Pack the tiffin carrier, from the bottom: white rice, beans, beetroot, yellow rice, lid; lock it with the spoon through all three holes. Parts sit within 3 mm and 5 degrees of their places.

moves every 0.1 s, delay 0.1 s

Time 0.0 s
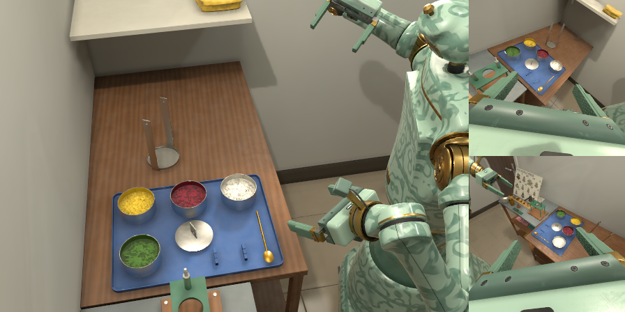C545 R559655506442552437420477555110e580674594 L535684397446554565573492568110e606713352

hold
B501501502
B505502507
L500500499 B510505514
B514508522
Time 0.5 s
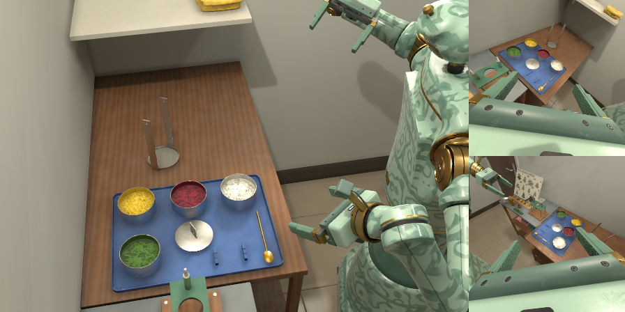C545 R556655504443551436419477553110e575674592 L535684395445554563572492569110e606713350

B518510528
L500500499 B522511532
R501499500 B525513536
B526514539
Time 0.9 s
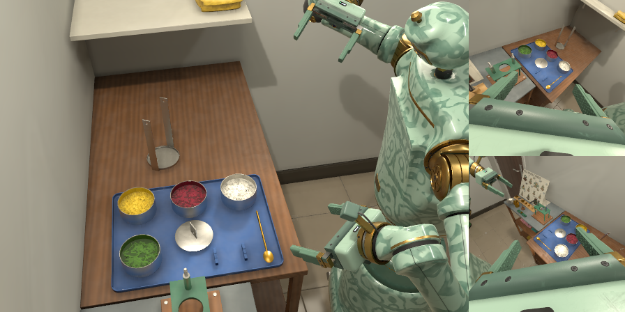C545 R544655491450551430414477545110e555674580 L534684380439554558565492576110e609713343

B527515541
B526515541
B526514540
B525513537
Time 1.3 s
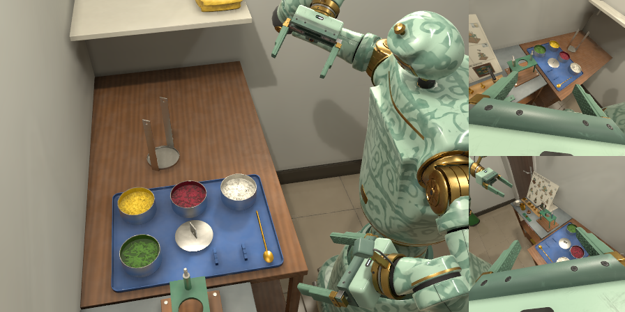C545 R532655473459552425409477534110e531674563 L535684361432554550555492583110e615713334

B522512533
B519511529
B516508523
B511506517
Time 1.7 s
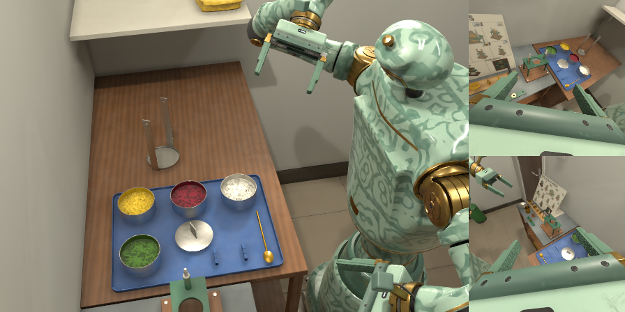C545 R524655458466552421406477526110e515674548 L537684348428554543547492588110e619713328

B506503509
hold
hold
hold
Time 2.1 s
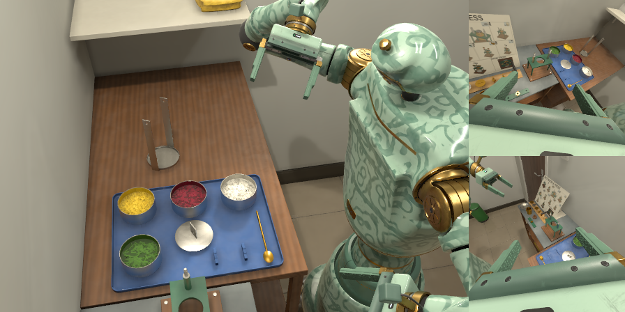C545 R522655456467552421406477524110e512674546 L537684346427554542546492589110e620713327

hold
hold
R500501500 L500501500
R499507500e502502507 L500507500e501505500
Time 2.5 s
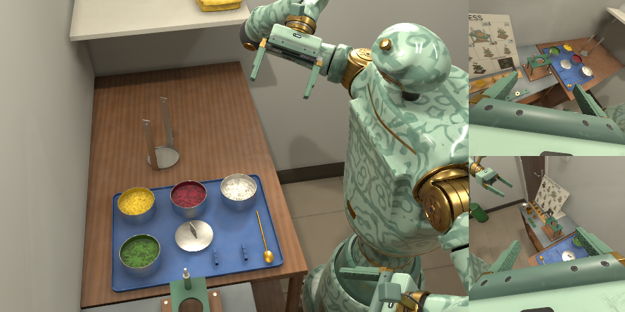C545 R522655456467552421406477524110e512674546 L537684346427554542546492589110e620713327

R498515500e502506511 L499516500e502513499
R498522500500500499500e500513509 L498523500500500499500e500521499
R499526500e498517508 L499525500e499525501
R501523500e498516506 L500523500e499524501
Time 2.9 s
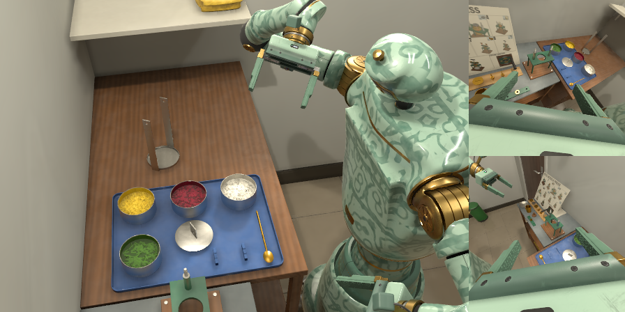C545 R521665456468552421406478524110e512679550 L537694346428555542545492589110e620721327

R502519501e497514504 L501520501e498522500
R501518501e496514503 L501518501e498521500
R501517500e497512502 L501517500e498520500
R502512501500500501500e497508501 L502512500e497517499
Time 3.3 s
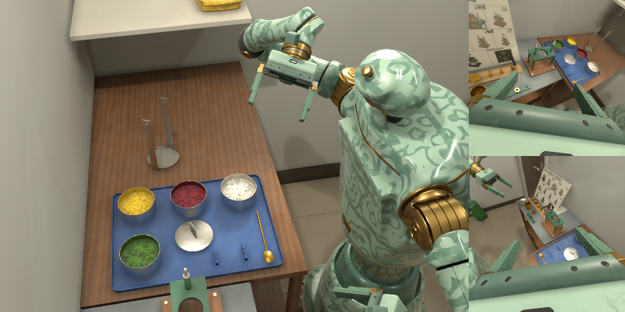C545 R522673456468552421406478524110e511685551 L537702346428555542545492589110e619731328

R504505501e499503501 L503504501500500501500e497510498
hold
hold
hold
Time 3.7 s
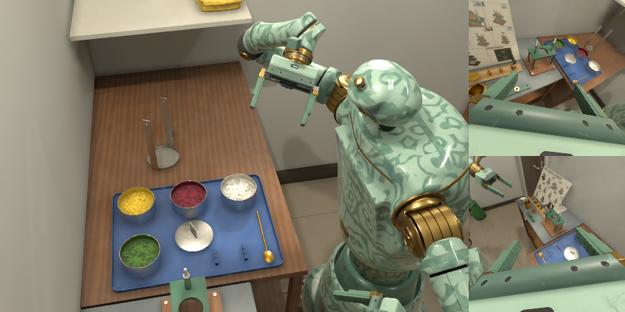C545 R522674456467552421406477524110e510685552 L537703346427554542545492589110e618733327

R500500500
hold
R499502499500501498500 L500500500
R497509497501504494500
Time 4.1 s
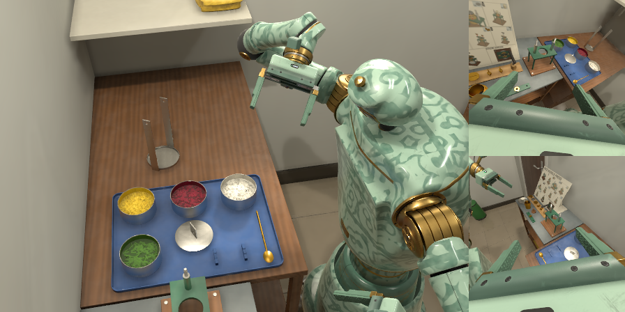C545 R522675456467552421406478525110e510685551 L537704346427554542545492589110e618734327

R493518494503509489500
R489528491505514483500e496495489
R487537490506519479500e496494486
R485545491508526476500e495493482
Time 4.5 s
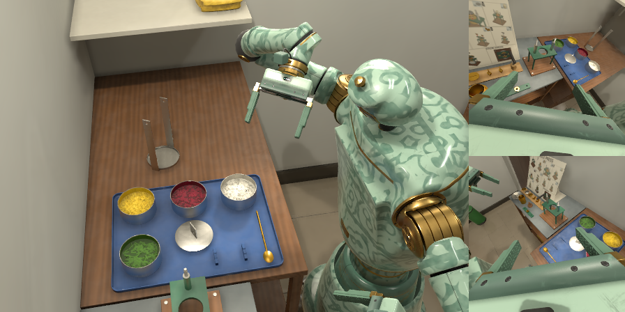C545 R518687452467565432410499543110e509684547 L537704346427554542545492589110e618734327

R484553493509532475500e494493478
R483558498510537477500e494494476
R482561505511542481500e495493475
R482560512512545486500e496492474
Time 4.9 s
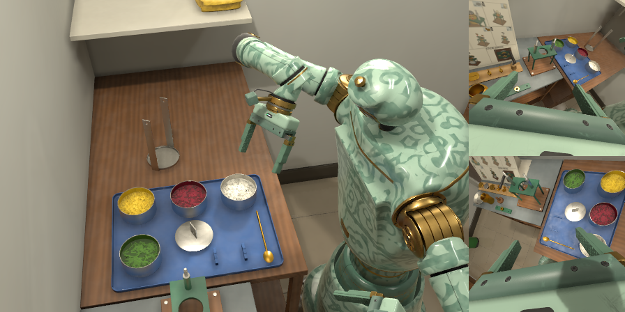C545 R510712451464586464450515585110e506682537 L537704346427554542545492589110e618733327

R483557518511547491500e497493474
R484551523510547497500e498493476
R484544527510544503500e499493476
R485535529509539507500e500494479
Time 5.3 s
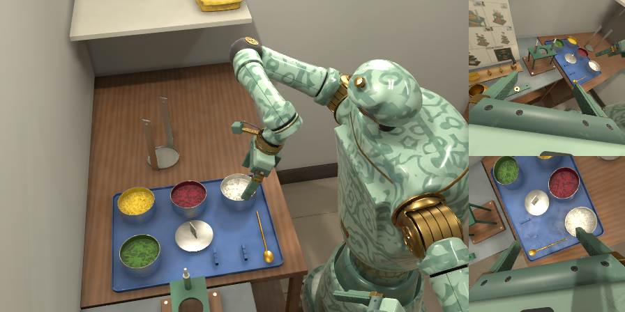C545 R503733459460592501510504599110e505680529 L537704346427554542545492589110e618734327

R487527528507534510500e500495484
R489520524505527510500e501496485
R492512519504520509500
R495507513503513507500
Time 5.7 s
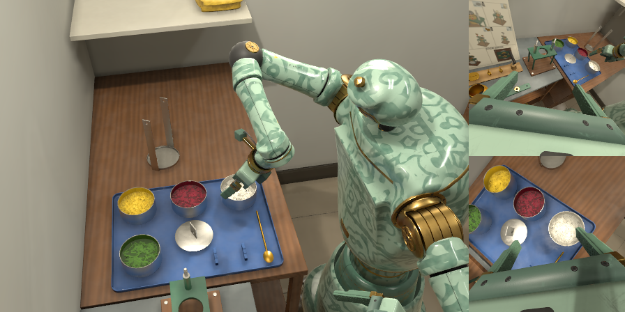C545 R497745471456584532558499581110e505678520 L537704346427554542545492589110e618733327

R498503506
R500500502500501501500
hold
hold
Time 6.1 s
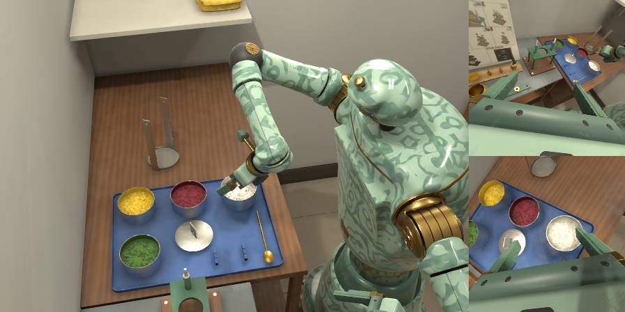C545 R496745473455582536562500578110e505678519 L537704346427554542545492589110e618734327

hold
R498507499500500499460
R495514499500500499460
R493520500499499499460
R492523502499499499460
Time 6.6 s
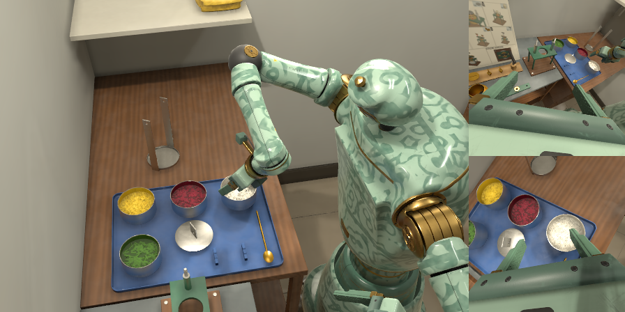C545 R495750472456582535562500578063e503682519 L537704346427554542545492589110e618734327

R493519504500500500461
R495512504
R498506502
R499502501
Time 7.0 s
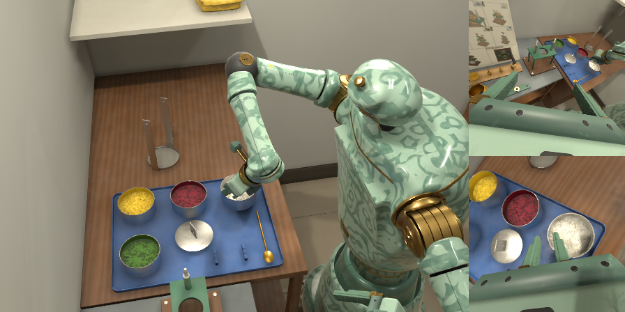C545 R492757473456583535562500578024e502686520 L537704346427554542545492589110e618734327

hold
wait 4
R501499500
hold
hold
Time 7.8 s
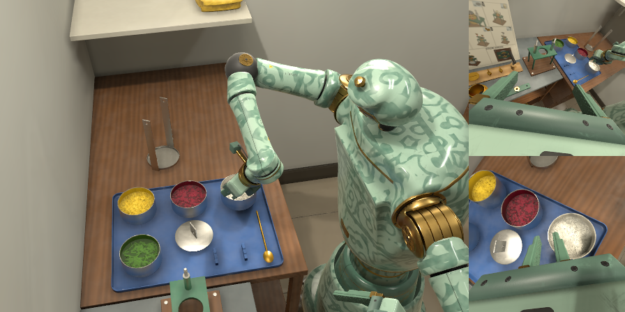C545 R492757473456583535562500579024e502686520 L537704346427554542545492589110e618734327

hold
R499508502
R497515503
R497517502
R498517501
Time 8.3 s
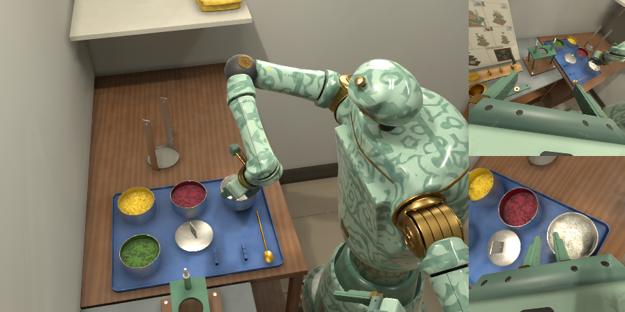C545 R491761474456583535562500578024e501689520 L537704346427554542545492589110e618734327

R499514501499500500500
R500511501
R500506500
R501502500
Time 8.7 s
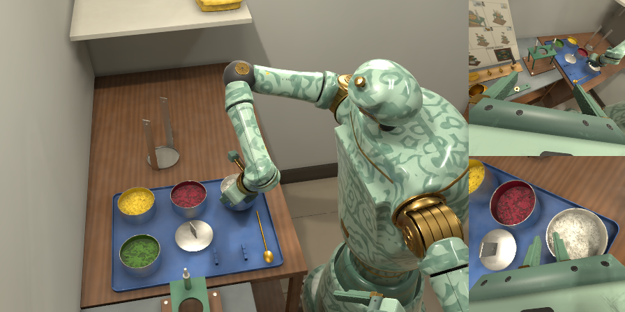C545 R491767474456583535562500578024e500693519 L537704346427554542545492589110e618734327

hold
hold
R500499500500500500476
hold
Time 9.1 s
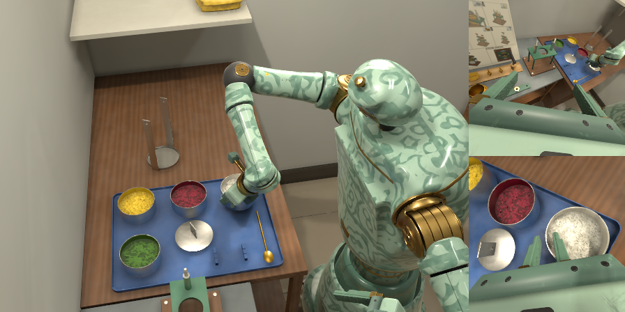C545 R491768474456583534562500578024e500693520 L537704346427554542545492589110e618734327

hold
hold
hold
hold
R500494500
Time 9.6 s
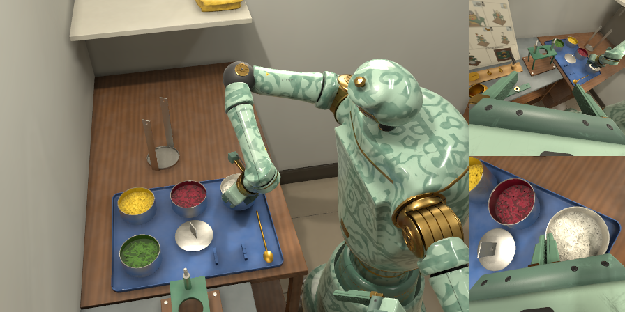C545 R491767474456583535562500578003e500693519 L537704346427554542545492589110e618734327

R501489500
R501488501
R501488500
R501492500
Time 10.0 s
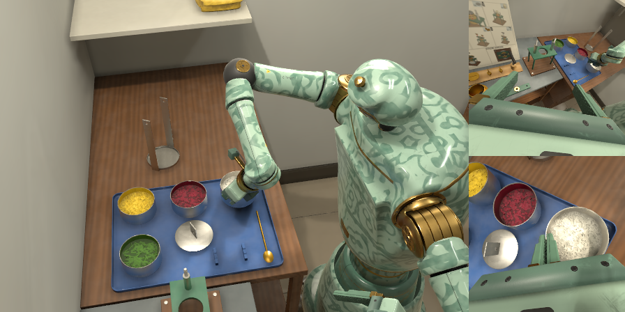C545 R491763474456583534562501579003e501690520 L537704346427554542545492589110e618734327

R501497500501500499500
hold
hold
R501490500500497500500
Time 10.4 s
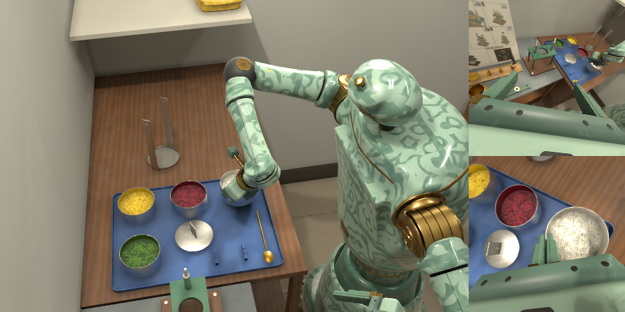C545 R491763474457583534562500579003e501689520 L537704346427554542545492589110e618734327

R502480499500494500500
R503472498501491500500
R503468499501488500500
R499471503500485500500
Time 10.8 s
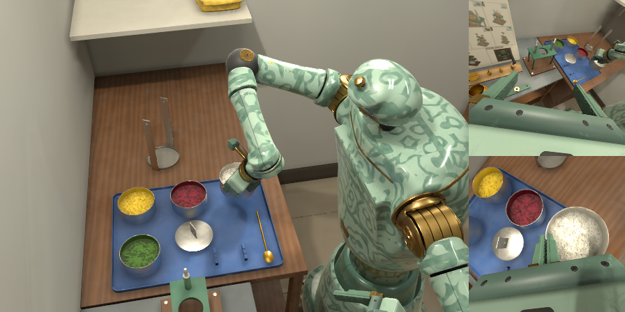C545 R491752474452583528550500586003e504682524 L537704346427554542545492589110e618734327

R495478508500484500500
R491487514501483500500
R487493517501483500500
R486498520500483500500
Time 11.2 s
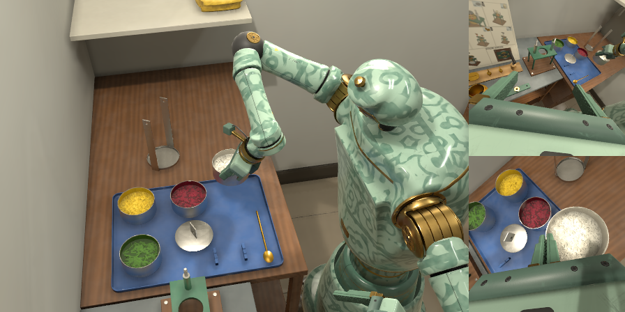C545 R487745479446583514526501597003e508679539 L537704346427554542545492589110e618734327

R485501521500483500500
R485502522501483500500
R485503523501482500500
R485504523501482500500
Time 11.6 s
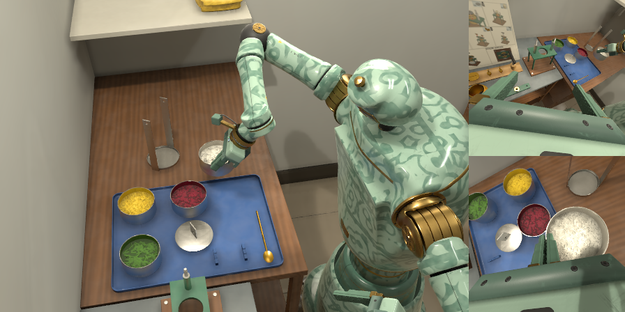C545 R480747488444583498499501600003e515685559 L537704346427554542545492589110e618734327

R487507523501483499500
R487508523500483500500
R488510523500483500500
R489513522501483500500
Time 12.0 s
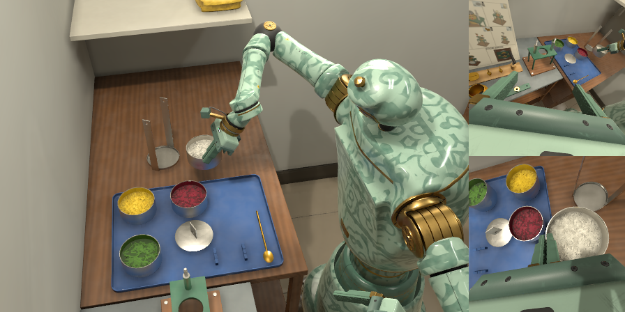C545 R474751498447583483472502596003e526694575 L537704346427554542545492589110e618734327

R489516520501484500500
R486516519501487500500e514510513
R482516518501490500500e508506507
R477514515501494500500e500506501
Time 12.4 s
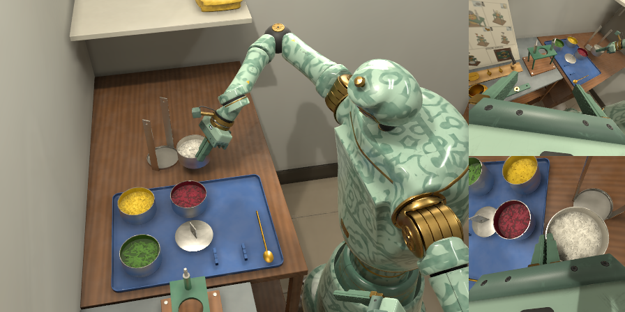C545 R467758506451583472453502588003e532699581 L537703346427554542545492589110e618734327

R475512514501497500500e496503498
R478508510e494502496
R484504506e495501497
R493501503500500501500e498498498
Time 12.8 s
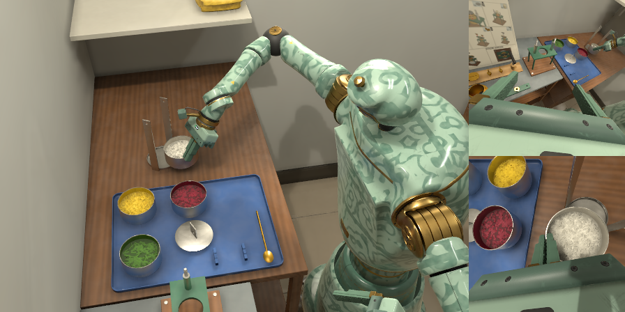C545 R458763510453583471450502587003e529700579 L537704346427554542545492589110e618734327

R498499501
hold
hold
hold
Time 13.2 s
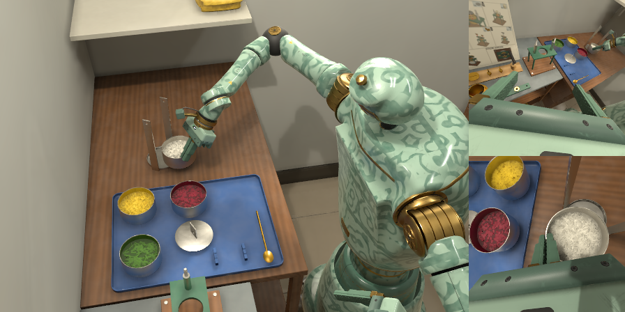C545 R457763510452583470450502587003e529700579 L537704346427554542545492589110e619733327

hold
hold
R492499503500500500500
R483500505500500499500
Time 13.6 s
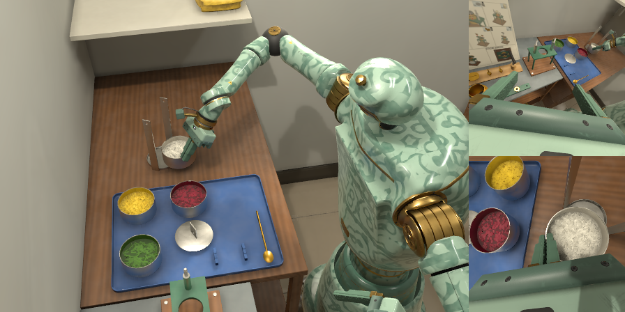C545 R455763511452583470450503587003e529700579 L537704346427554542545492589110e619733327

R478501506499500498500
R477501507
R480500508500500499500
R485500507
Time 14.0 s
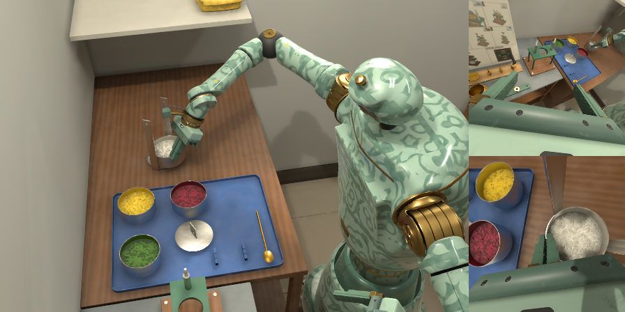C545 R446764513455584468450506586003e525700575 L537704346427554542545492589110e619733327

R490501505
R494502503
R497502502
R499502501501500502500
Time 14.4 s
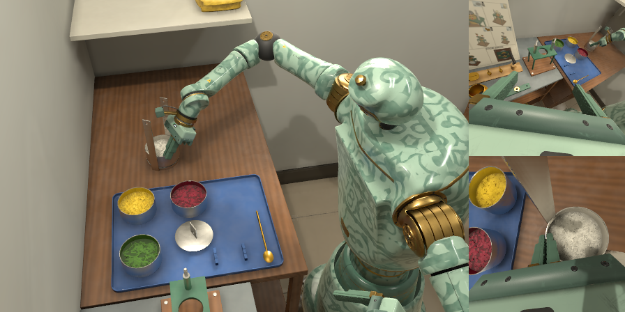C545 R442765515455584469450506586003e523701574 L537704346427554542545492589110e619733327

R500503500502500504500
R502503500502500505500
R502502500
hold
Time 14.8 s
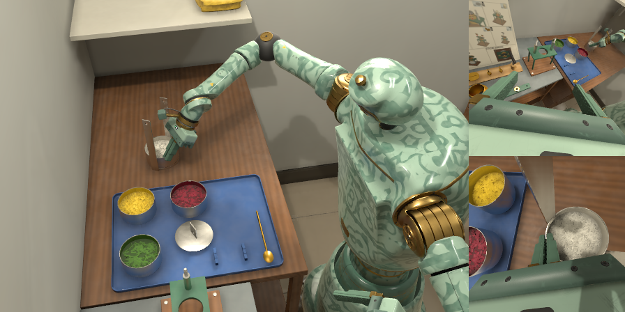C545 R442767515451582470450501586003e524702574 L537704346427554542545492589110e619733327

hold
hold
R501499500
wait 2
R501500500500500500521
hold
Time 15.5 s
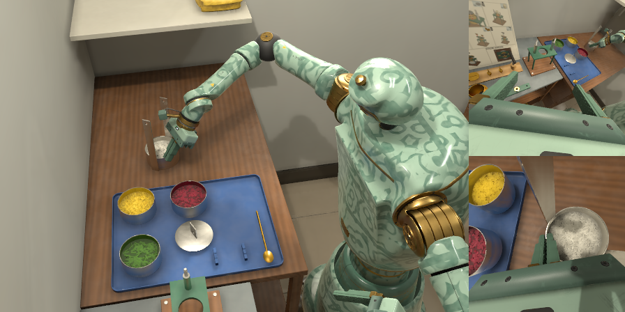C545 R443767515451582470450502586020e524702574 L537704346427554542545492589110e619733327

hold
hold
R500495500
R500486500
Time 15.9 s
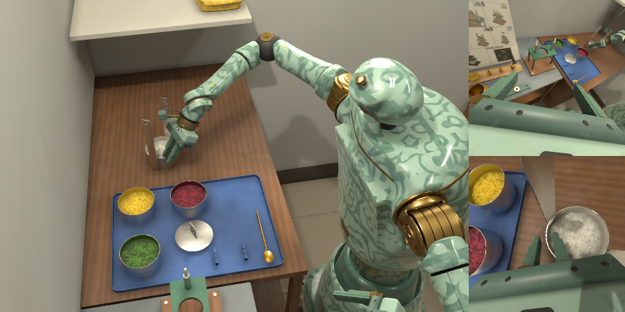C545 R443766515451582470450501586024e524701574 L537704346427554542545492589110e619733327

R503482499
R509482497
R519484493
R530487488e512494510
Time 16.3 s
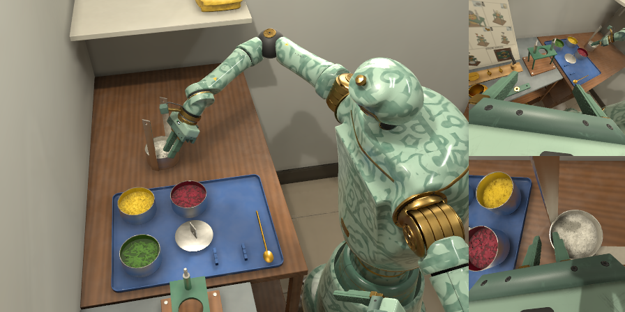C545 R447759513451582470450501586024e526699577 L537704346427554542545492589110e619733327

R533490483e509494507
R528492477e503496502
R520492468499500500500e492492492
R510494458499499501500
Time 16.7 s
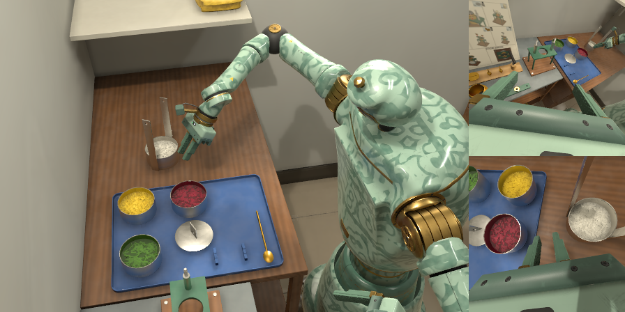C545 R458756505451582470450501586024e529698578 L537703346427554542545492589110e618734327

R500496451
R493497448
R490496447499500501500e469492459
R490496448499499502500e473493458
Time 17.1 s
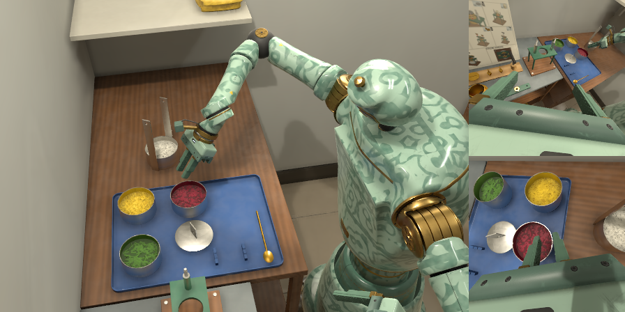C545 R457754481450581469449501586024e514693561 L537704346427554542545492589110e618733327

R491496448499499502500e476494456
R490496447
R489496448499499501500
R489497449499499502500
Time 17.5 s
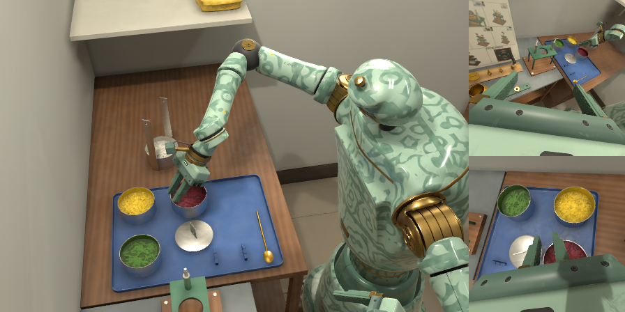C545 R453753457450580468448501585024e504691541 L537704346427554542545492589110e618733327

R489496449
R490496448499500501500
R489496447498499502500e495503450
R489497449
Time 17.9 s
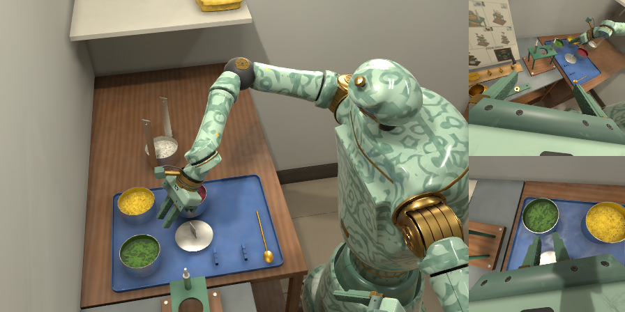C545 R448752434449579467448502585024e500693519 L537704346427554542545492589110e618733327

R488500455
R488505462
R489509473499500502500
R490511485
